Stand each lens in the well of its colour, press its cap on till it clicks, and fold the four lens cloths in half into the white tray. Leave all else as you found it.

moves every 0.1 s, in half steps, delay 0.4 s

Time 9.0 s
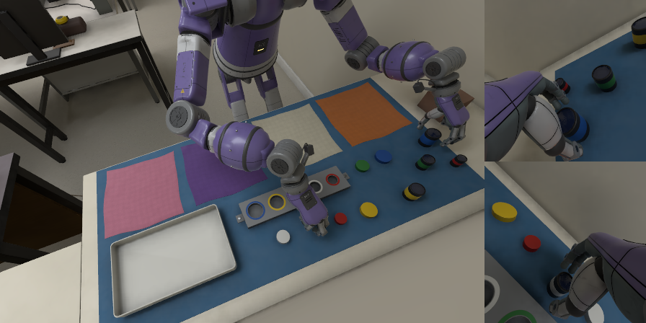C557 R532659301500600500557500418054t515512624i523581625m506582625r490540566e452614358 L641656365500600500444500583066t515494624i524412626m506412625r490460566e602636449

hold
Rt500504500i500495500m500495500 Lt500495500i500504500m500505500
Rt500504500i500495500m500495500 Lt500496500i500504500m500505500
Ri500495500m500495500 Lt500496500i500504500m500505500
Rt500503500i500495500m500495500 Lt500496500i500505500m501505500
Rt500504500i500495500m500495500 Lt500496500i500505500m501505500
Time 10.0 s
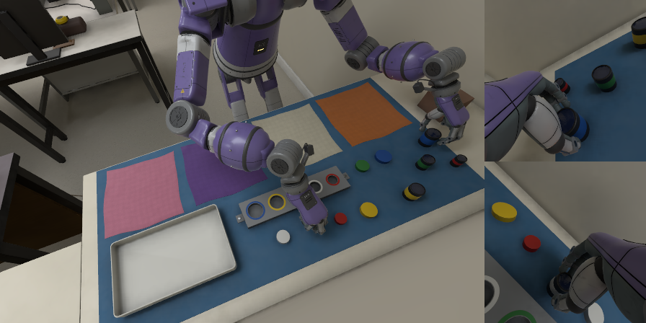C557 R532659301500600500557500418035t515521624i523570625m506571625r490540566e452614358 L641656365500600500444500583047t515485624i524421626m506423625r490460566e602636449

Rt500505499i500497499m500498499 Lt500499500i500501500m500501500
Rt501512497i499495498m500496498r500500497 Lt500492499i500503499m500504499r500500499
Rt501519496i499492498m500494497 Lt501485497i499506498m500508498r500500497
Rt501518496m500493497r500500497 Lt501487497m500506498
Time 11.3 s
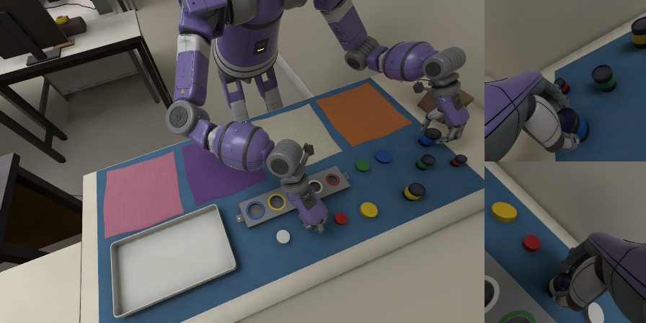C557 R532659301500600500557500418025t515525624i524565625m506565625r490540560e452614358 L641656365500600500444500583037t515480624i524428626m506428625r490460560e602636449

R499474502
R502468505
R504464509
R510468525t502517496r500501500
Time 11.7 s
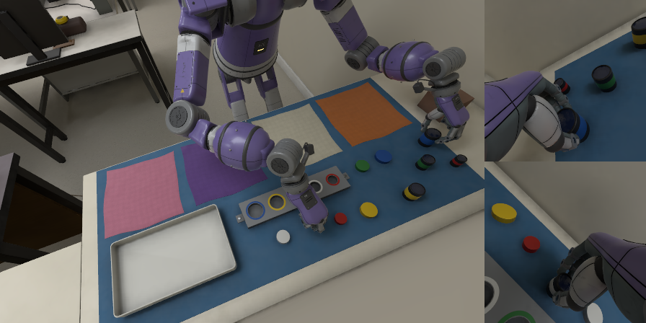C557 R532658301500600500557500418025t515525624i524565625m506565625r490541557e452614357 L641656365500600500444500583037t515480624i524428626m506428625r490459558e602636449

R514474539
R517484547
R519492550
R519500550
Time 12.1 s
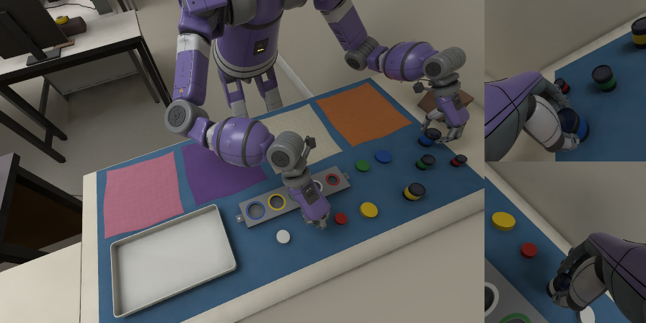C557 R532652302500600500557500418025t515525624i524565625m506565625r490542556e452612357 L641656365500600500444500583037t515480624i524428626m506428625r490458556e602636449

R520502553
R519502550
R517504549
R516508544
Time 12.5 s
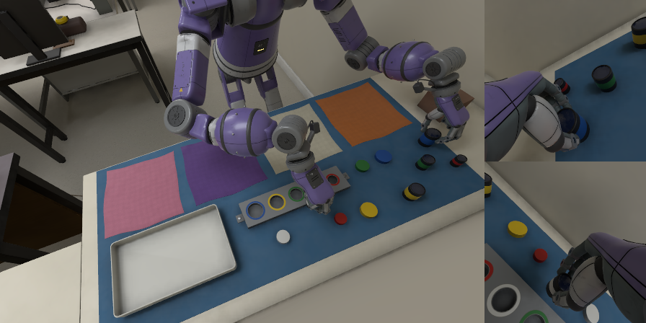C557 R535648310500600500556500417025t516525624i524565625m506565625r490543556e452613357 L641656365500600500444500583037t515481624i524428626m506428625r490458556e602636449

R512512533
R509516522
R505520512
R502518505t502518495
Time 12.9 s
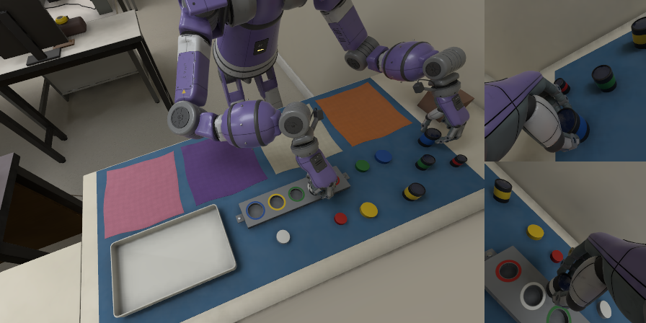C557 R539649321500600500556500417025t516525624i524565625m506565625r490543556e453615358 L641656365500600500444500583037t515481624i524428626m506428625r490458556e602636449

R500512500
hold
hold
hold
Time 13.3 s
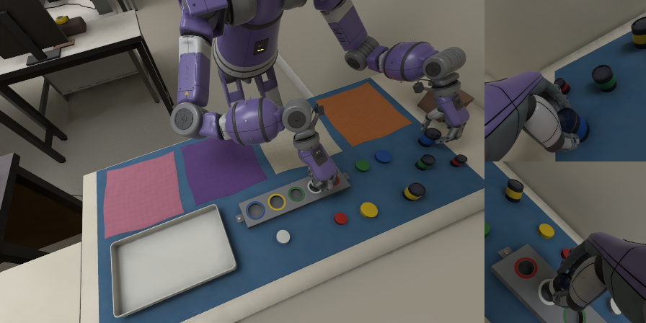C557 R541652326500600500557500418025t516525624i524565625m506565625r490543556e454617359 L641656365500600500444500583037t515481624i524428626m506428625r490458556e602636449

R500500500
R500504500
R500508500
R500510500
R500508500
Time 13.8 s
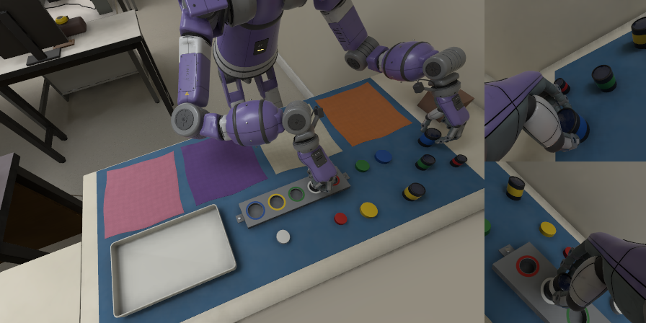C557 R541653326500600500557500418025t516525624i524565625m506565625r490543556e454618360 L641656365500600500444500583037t515481624i524428626m506428625r490458556e602636449

R500508500
R500508500
R500510500
R500510500
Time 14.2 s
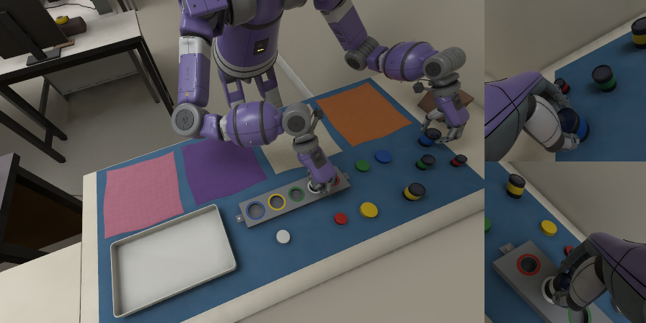C557 R541655326500600500557500418025t516525624i524565625m506565625r490543556e454618360 L641656365500600500444500583037t515481624i524428626m506428625r490458556e602636449

R500510500
R500508500
R500508500
R500508500
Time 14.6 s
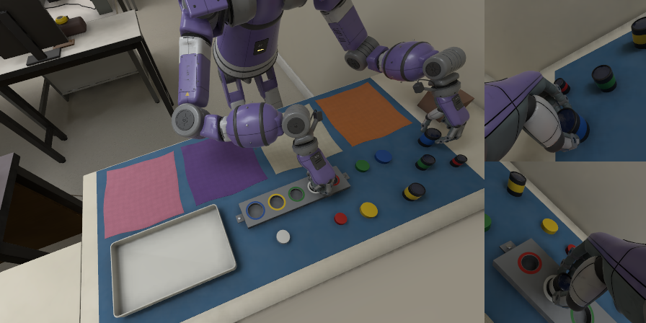C557 R541657326500600500557500418025t516525624i524565625m506565625r490543556e454619360 L641656365500600500444500583037t515481624i524428626m506428625r490458556e602636449

R500500500 Lt500487498m501506499r500499500
hold
hold
hold
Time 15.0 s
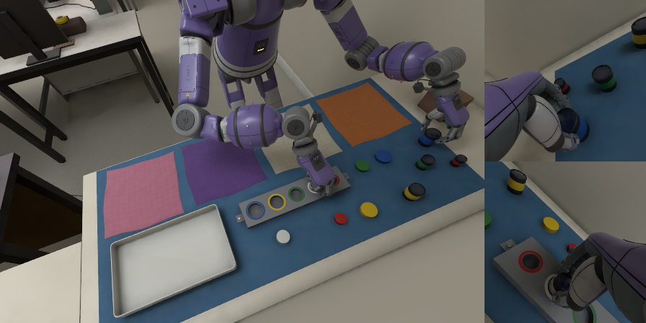C557 R542658326500600500557500418025t516525624i524565625m506565625r490543556e454619361 L641656365500600500444500583037t515481624i524428626m506428625r490458556e602636449

Rt503518495
hold
Rt503517496i498491498m500492497
R499500502t501508498i499496499m500496498
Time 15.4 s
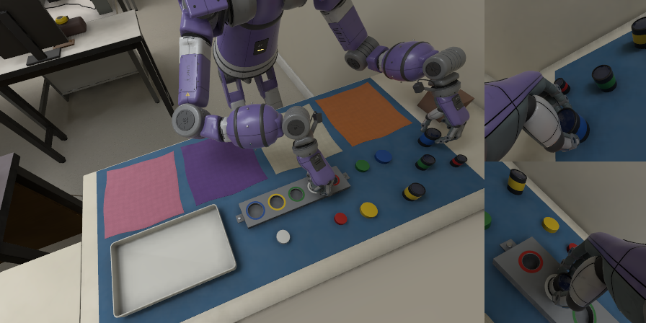C557 R541658326500600500557500418025t516525624i524565625m506565625r490543556e454619361 L641656365500600500444500583037t515481625i524428626m507428626r490457556e602636449

Rt499500500i500499500m499500500
Rt499499500i500501500m500501500
Rt499499500i500501500m500502500
Rt500498500i500502500m500502500
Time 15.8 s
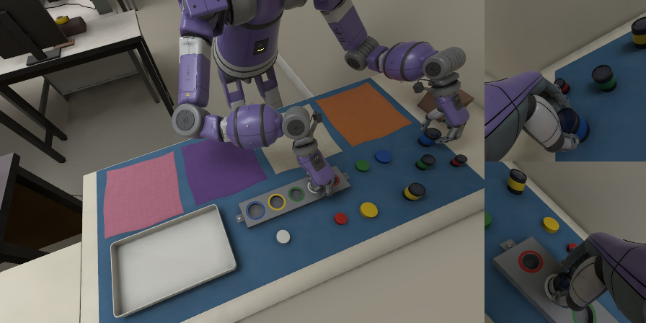C557 R541658326500600500557500418025t517525624i524565626m507565625r490543556e454619361 L641656365500600500444500583037t515481625i524428626m507428626r490457556e602636449

Rt500497500i500503500m500503500
Rt499492500i500510500m500510500r500498504
Rt499491500i499511500m500511500r500499505
Rt499494500r500499505
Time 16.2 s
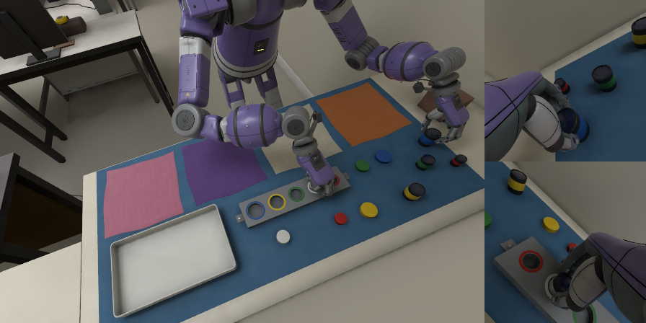C557 R541658326500600500557500418029t516523625i524567626m506567626r490543556e454619361 L641656365500600500444500583037t515481625i524428626m507428626r490457556e602636449

Rr500499505
Rr500499505
Rr500499504 Lt502487498
hold
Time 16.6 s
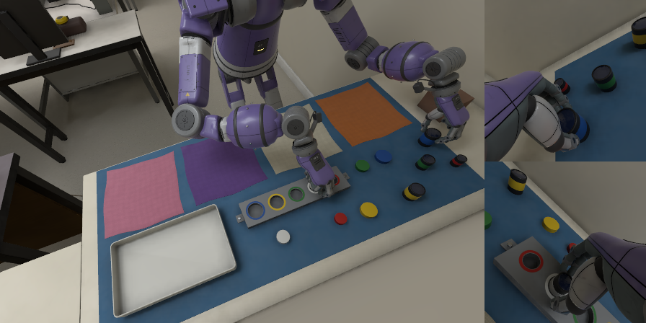C557 R541658326500600500557500418044t515517625i524576626m506576626r490541559e454619361 L641656365500600500444500583037t515481625i524428626m507428626r490457556e602636449

hold
R500492500500502500500 L500490500
R500484500 L500480500500502500500
R500474500500504500500 L500464500500504500500t501486497i498507498m500507498
R500466500500506500500 L500454500500506500500
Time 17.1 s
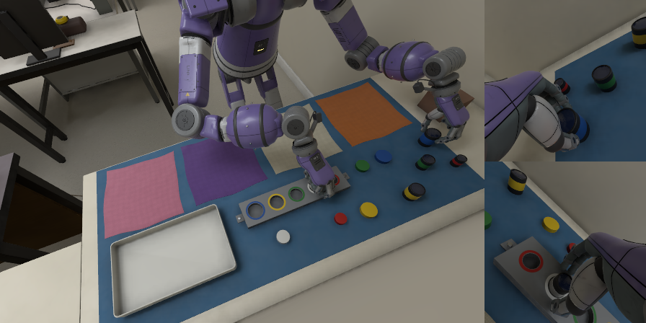C557 R541658326500600500557500418050t515514625i524579626m506579626r490540566e454619361 L641656365500600500444500583037t515481625i524428626m507428626r490457556e602636449

R502452501500508500500 L495440497500508500500t502484496i499508498m500508497
R500444500500508500500 L484434492500508500500t502482496i499509498
R493436501500510500500 L459442484500510500500m500509497
R483434503500512500500 L434460475500510500500t501482496i499510498
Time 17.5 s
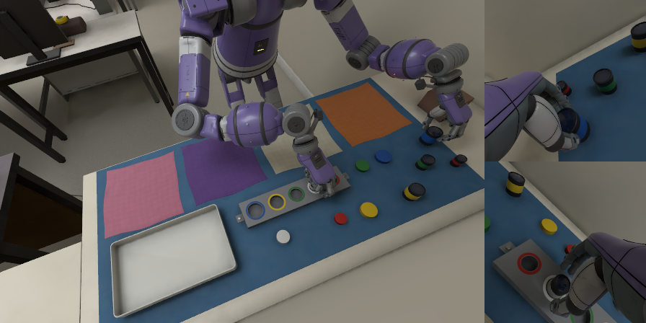C557 R541655326500600500555500417050t515514625i524579626m506579626r490540566e454618360 L641653365500600500445500583037t516481625i524428626m507428626r490457556e603635448

R462444503500512500500 L417480469500512500500
R443460502500512500500e462490501 L409492463500512500500
R430480505500512500500 L409498463502512501500
R425492507500514500500 L406500463501512503500
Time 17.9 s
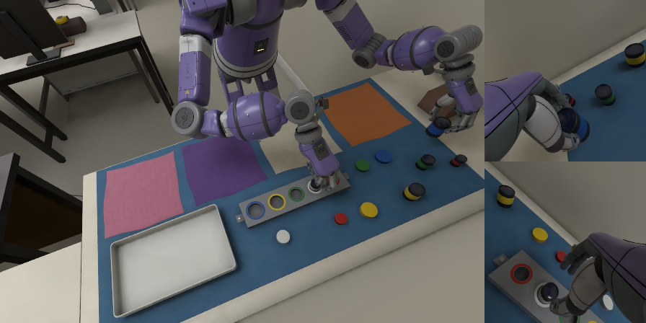C557 R541646326500600500551500414050t515514625i524579626m506579626r490540566e455614357 L639642364500600500449500586037t516480624i523428625m507428625r490457556e607631444

R423498506502514501500 L408498464499512502500
R423500506502512501500 L408500464500512500500
R423500506502512501500 L408500464500512500500
R423500506500512500500 L408500464500512500500
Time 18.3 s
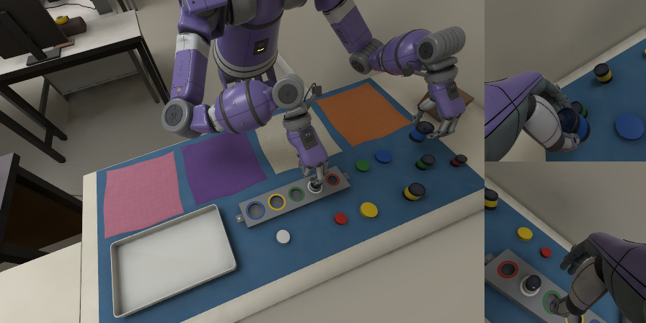C557 R533636327500600500543499410050t515514625i524579626m506579626r490540566e449612357 L622638357501600500456500590037t516480624i524429625m507428625r490457556e602633438

R425498507500512500500 L412498466500512500500
R425498507499512502500 L409498463499512502500
R425498507502512501500 L409500463499512502500
R423500506502512501500 L408500464500512500500
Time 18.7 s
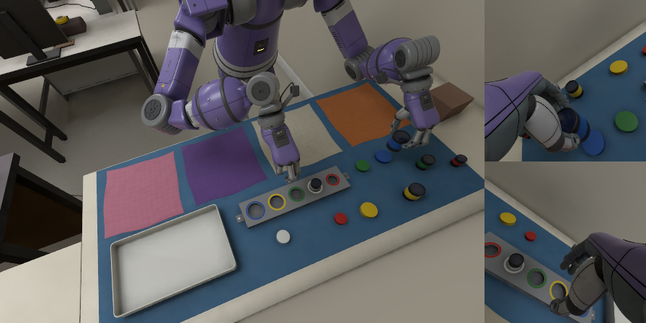C557 R515635329500600500533500406050t515514625i524579626m506579626r490540566e434610361 L600638349500600500465500594037t516480624i524429625m507428625r490457556e596635431

R424498504500512500500 L410498465500512500500e479488462
R423498506500514500500 L410498465500512500500e495478461
R425498507500514500500 L411498463499512502500e507468461
R425500507502512501500 L410500465499512502500e508460457
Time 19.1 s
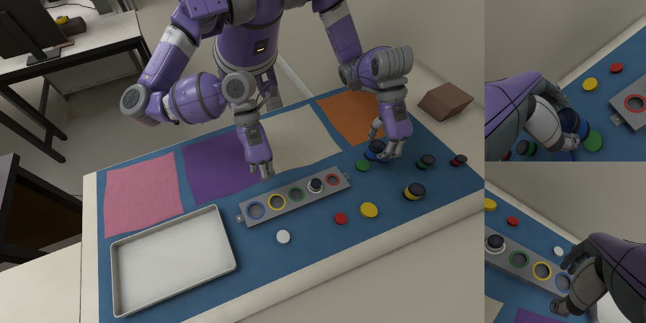C557 R501635330500600499526499404050t515514625i524579626m506579626r490540566e420605368 L583638343500600500472500596037t516480624i524429625m507428625r490457556e588636423

R423498506502512501500 L410500465499512502500e508454453
R423500506500512500500 L410500465499512502500e503450450
R423498506500512500500 L410498465499512502500e485454450
R423498506500512500500 L409498463500512500500e462468451
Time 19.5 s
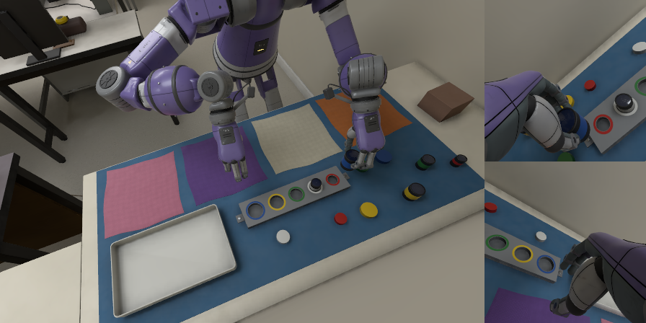C557 R483634332501600500516500401050t515514625i524579626m506579626r490540566e406596377 L562638335500600500482500598037t516480624i524429625m507428625r490457556e585631414

R425498507500512500500 L411500463500512500500e444480456
R423500506500514500500 L408500464499512502500e437484461
R423498506500514500500 L410496465499510502500e438478464
R423498506500512500500 L410498465497512501500e451462459
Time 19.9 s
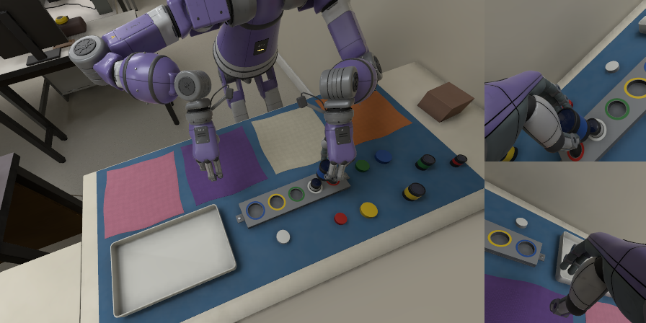C557 R467634333500600500507500400050t515514625i524579626m506579626r490540566e395580388 L543638328500600500490500599037t516480624i524429625m507428625r490457556e585622404

R425498507500512500500 L410498465497512501500e462442456
R425498507500512500500 L410498465499512502500e460432455
R423498506500512500500 L408502464499512502500e450428457
R423500506500512500500 L414508465500512500500e444432465
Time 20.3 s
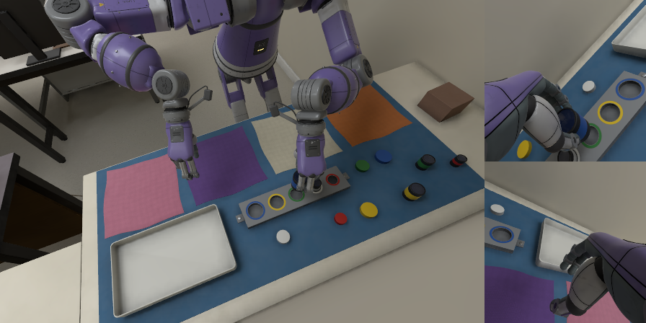C557 R452634334500600500498500400050t515514625i524579626m506579626r490540566e392561399 L524638321500600501498499600037t516480624i524429625m507428625r490457556e572617396

R432498506500512500500 L433522473499510502500e452450475
R441498506500510500500 L452536480499508502500e463468488
R455498504500508500500 L476546490499506502500e482486495
R465500502500506500500 L493542496497506501500e497494496
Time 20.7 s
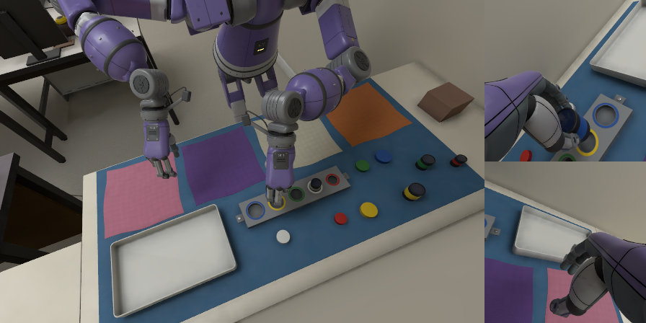C557 R438634336500600500491500400050t515514625i524579626m506579626r490540566e393548408 L508638314500600501506499600037t516480624i524429625m507428625r490457556e563604387

R474500502502504501500 L500534500e504500500
R481500502 L502522501499502502500e503500499
R490500502500502500500 L500510500e503498499
hold
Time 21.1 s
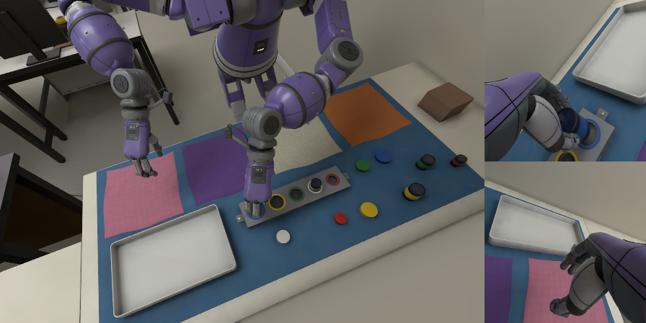C557 R423633337501600499482500402050t515514625i524579626m506579626r490540566e394542414 L494645309500600501513499599037t516480624i524429625m507428625r490457556e555597384

L500500500
hold
Lt500482496i499509498m499509497
L503502499
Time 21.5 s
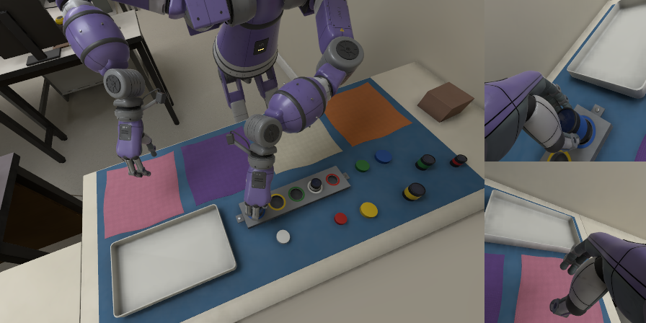C557 R419633338501600500480500402050t515514625i524579626m506579626r490540566e394541415 L494650309500600500515500599037t516480624i524429625m507428625r490457556e555597384

L503506499
L501508498
L498508499
L500508500
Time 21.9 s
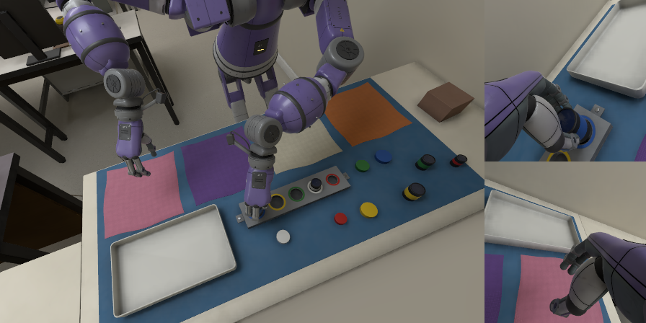C557 R419633338501600500480500402050t515514625i524579626m506579626r490540566e394541416 L494651309500600500515500599037t516480624i524429625m507428625r490457556e555597383

L500508500
L500508500
L500508500
L500508500
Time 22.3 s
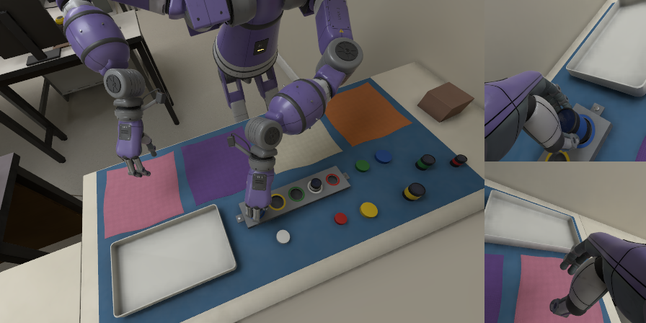C557 R419633338501600500480500402050t515514625i524579626m506579626r490540566e394541415 L495652309500600500515500599037t515480624i524429625m506428625r490457556e555597384

L500508500
L500508500
L500508500501500498500
hold
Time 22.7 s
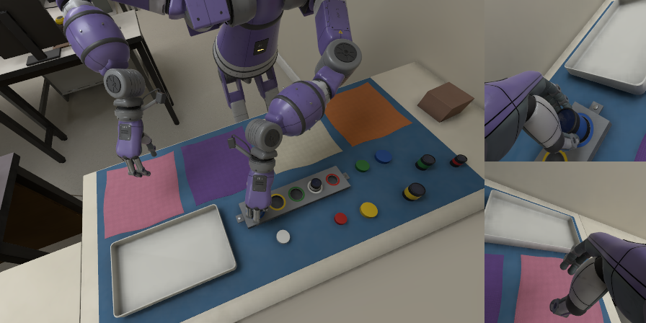C557 R419633338501600500480500402050t515514625i524579626m506579626r490540566e394541415 L495654309499600500515500599037t515480624i524429625m506428625r490457556e555598384

L500500500500500500500
hold
hold
hold
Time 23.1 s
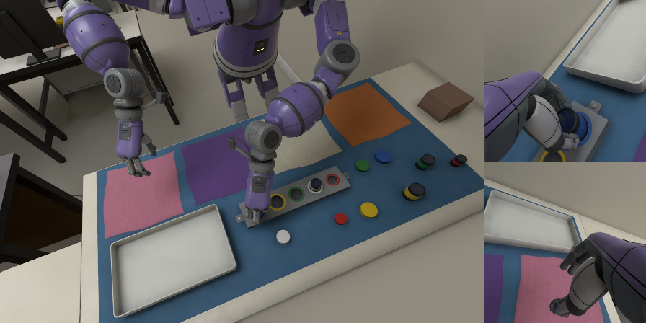C557 R419633338501600500480500402050t515514625i524579626m506579626r490540566e394541415 L494655309500600500515500599037t515480624i524429625m506428625r490457556e554599384

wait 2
L502500501t501485497i499507499m500507498
Lt500494499i500503499m500503499
Lt500501500i500499500m500499500
Lt500501500i500499500m500499500
Lt500502500i500498500m500498500
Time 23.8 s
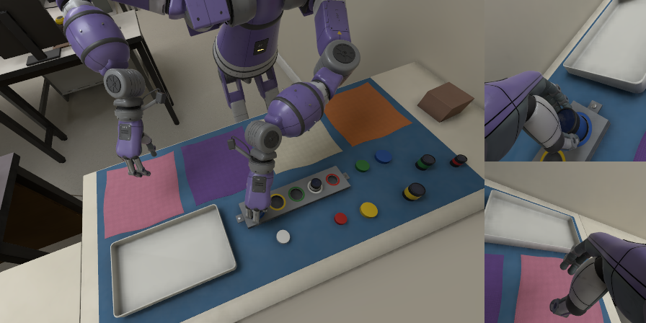C557 R419633338501600500480500402050t515514625i524579626m506579626r490540566e394541415 L494655309500600500515500599037t515480624i524429625m506428625r490457556e554599384

Lt500502500i500498500m500498500
Lt500505500i500494500m500495500r500501501
Lt500509500i500490500m500490500r500502505
Lt500507500r500501505
Lr500501505
Lr500501505
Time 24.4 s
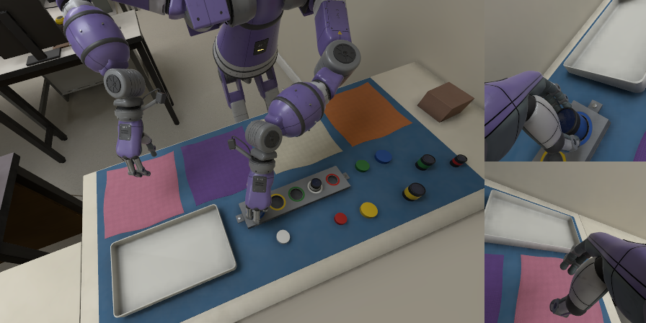C557 R419633338501600500480500402050t515514625i524579626m506579626r490540566e394541415 L495655309500600500515500599042t515483624i524426625m506425625r490457556e554599384

Li499499500r500501505
hold
hold
hold
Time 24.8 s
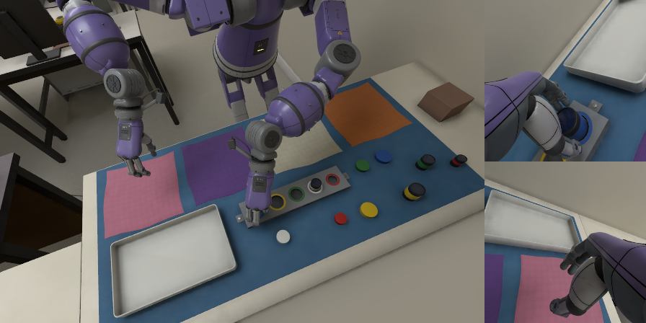C557 R419633338501600500480500402050t515514625i524579626m506579626r490540566e394541415 L495655309500600500515500599059t515491624i524416625m506416625r490458561e554599384

L500490500t500501500i500499500m500498500
L500480500500498500500
L501466498500496500500m500499500
L504458500500496500500i500499500
L519450503500494500500
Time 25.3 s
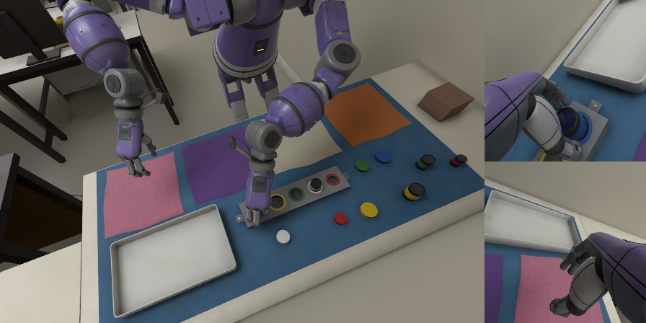C557 R419633338501600500480500402050t515514625i524579626m506579626r490540566e394541415 L495655309500600500515500599060t515491624i523416625m506416625r490459566e554599384

L538452504500494500500
L565464504500492500500e560472497
L582484506503490499500e574470504
L595494508503490499500e579490513
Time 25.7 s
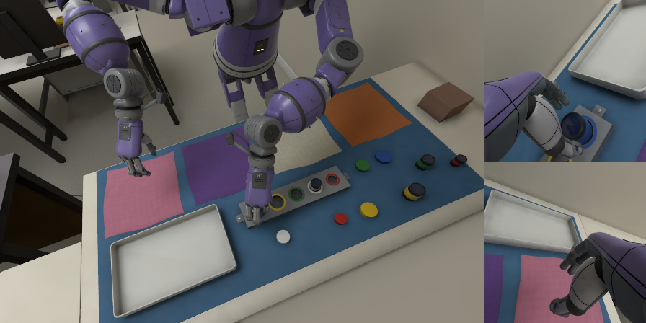C557 R419633338501600500480500402050t515514625i524579626m506579626r490540566e394541415 L495649309500600500513500599062t515492624i523415625m506414625r490459566e555596383

L597500509502490501500
L598500510500490500500
L597500509500490500500
L597500509500490500500
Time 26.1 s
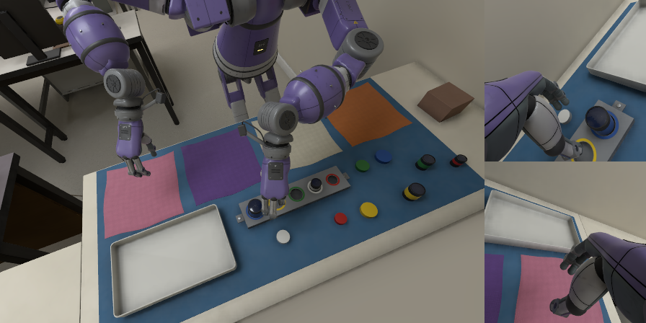C557 R419633338501600500480500402050t515514625i524579626m506579626r490540566e394541416 L507642310500600500507500600063t515492624i523414625m506414625r490459566e567591383

L597502507500490500500e563496530
L595500508501490498500e559492530
L595498508503490499500e555494533
L595500508502490501500e552498534
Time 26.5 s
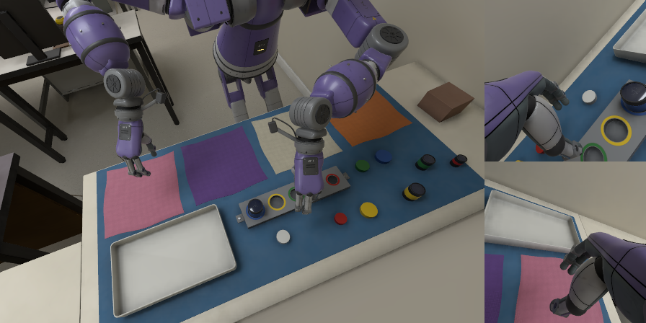C557 R419633338501600500480500402050t515514625i524579626m506579626r490540566e394541416 L527641311500600500500500600063t515492624i523414625m506414625r490459566e583593388

L597500509500490500500e551496537
L597500509500490500500e547496535
L595500508500490500500e543496535
L597502507500490500500e540496536
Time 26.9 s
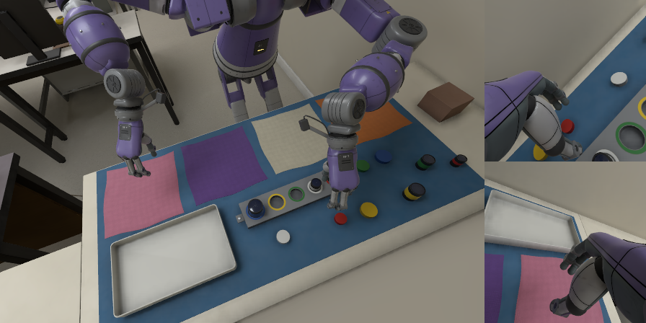C557 R419633338501600500480500402050t515514625i524579626m506579626r490540566e394541415 L547642313500600500493500600063t515492624i523414625m506414625r490459566e595592394

L597500509500490500500e536494534
L594500510500490500500
L594500510500490500500
L597500507500490500500
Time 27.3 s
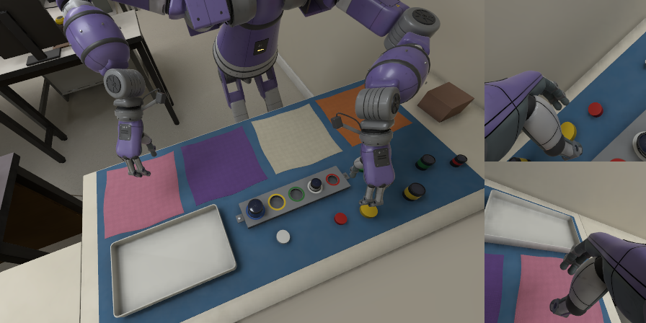C557 R419633338501600500480500402050t515514625i524579626m506579626r490540566e394541415 L566642314500600500486500599063t515492624i523414625m506414625r490459566e605591402

L595502508500490500500
L595510508501490498500
L586522508501490498500e513500518
L560542506500490500500e505508512
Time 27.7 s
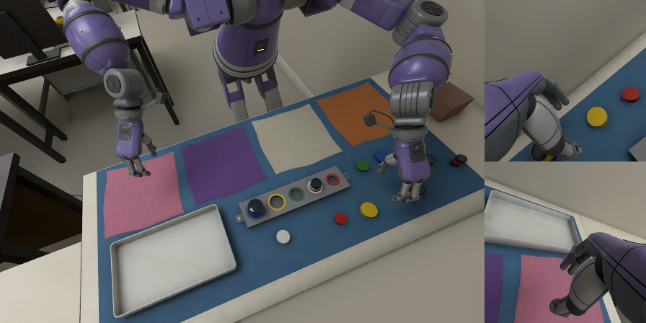C557 R419633338501600500480500402050t515514625i524579626m506579626r490540566e394541416 L584642316500600500480500598063t515492624i523414625m506414625r490459566e613591409

L534554504500492500500
L513556502500494500500
L504546500498494499500
L500532500
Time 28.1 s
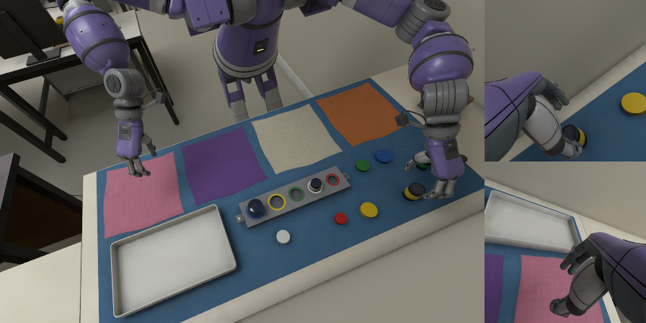C557 R419633338501600500480500402050t515514625i524579626m506579626r490540566e394541416 L603643317500600500473500596063t515492624i523414625m506414625r490459566e616591414

L500526500
L500512500500498500500
L500504500
hold
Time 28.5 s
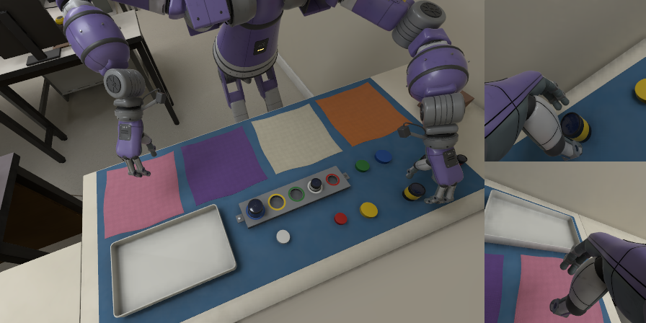C557 R419633338501600500480500402050t515514625i524579626m506579626r490540566e394541415 L610654317500600500467500594063t515492624i523414625m506414625r490459566e616595414

hold
Lt500494500i500505500m500505500
hold
Li500505500m500505500
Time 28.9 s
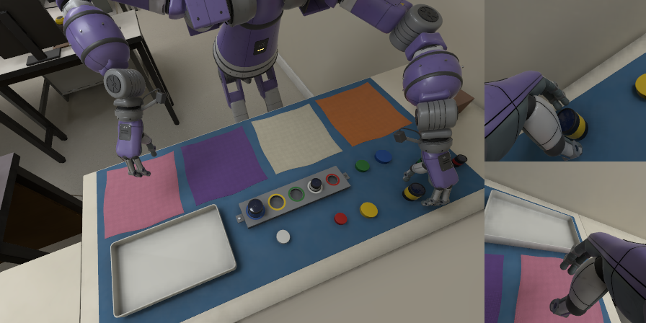C557 R419633338501600500480500402050t515514625i524579626m506579626r490540566e394541415 L610657318500600500466500594063t515492624i523414625m506414625r490459566e615596414

Lt500496500i500505500m500505500
Lt500496500i500505500m500505500
Lt500496500i500505500m500505500
Lt500496500i500505500m500505500
Lt500496500i500505500m500505500
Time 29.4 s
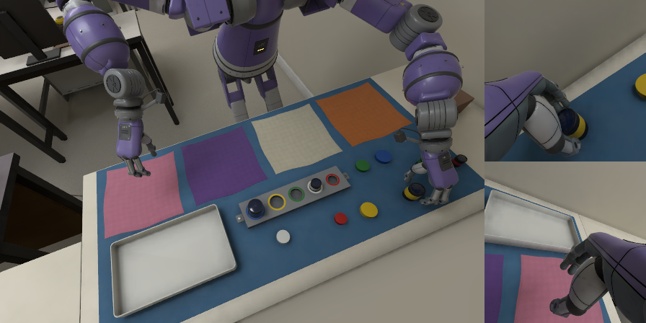C557 R419633338501600500480500402050t515514625i524579626m506579626r490540566e394541415 L610657317500600500466500594052t515486624i523419625m506419625r490459566e615596414

Lt500496500i500505500m500505500
Lt500496500i500505500m500505500
Lt500496500i501500500m500502500
Lt500495499i500502499m500502499
